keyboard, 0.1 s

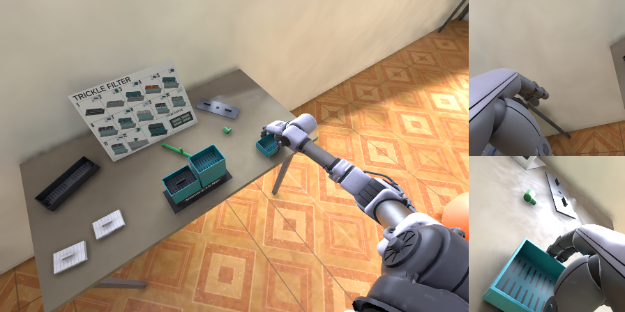R 167 761 561, 0 100 0, -62 0 79, 77, tips 15 1 124, 25 94 126, 5 94 125, -11 40 66, -27 38 59. L -530 507 -125, -36 93 5, 83 34 -45, 96, tips 15 12 123, 26 -105 124, 5 -106 125, -16 -106 122, -40 -102 103. Base. Head -46 57. Camera 1577, 0 84 54, 100 0 0

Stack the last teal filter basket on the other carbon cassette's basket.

R> x17 thumb 0 9 -1 index 0 -5 0 middle 0 -5 -1
